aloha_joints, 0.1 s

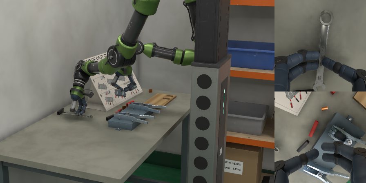R joints -19 -22 124 13 -64 159, 359 -101 929, 0 -1 -100, -79 -62 0, 4, tips 0 -11 129, 12 10 131, -12 10 131. L joints -28 27 49 -35 -97 -58, 545 44 820, 0 1 -100, -1 100 1, 4, tips 0 12 129, 12 -10 131, -12 -10 131. Torso joints 739. Base. Camera -558 1832 1549, 38 -88 -28, -92 -40 0
[-0.494, 0.472, 0.851, -0.614, -1.691, -1.021, 0.03, 0.000, 0.012, 0.129, 0.012, -0.010, 0.131, -0.012, -0.010, 0.131, -0.340, -0.392, 2.168, 0.226, -1.116, 2.784, 0.03, 0.000, -0.011, 0.129, 0.012, 0.010, 0.131, -0.012, 0.010, 0.131, 0.739, 0.000, 0.000, 0.000]

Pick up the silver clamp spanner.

[-0.495, 0.460, 0.895, -0.616, -1.719, -1.040, 0.00, 0.000, 0.001, 0.122, 0.012, -0.002, 0.127, -0.012, -0.001, 0.126, -0.340, -0.391, 2.168, 0.226, -1.116, 2.783, 0.04, 0.000, -0.011, 0.129, 0.012, 0.010, 0.131, -0.012, 0.009, 0.131, 0.739, 0.000, 0.000, 0.000]
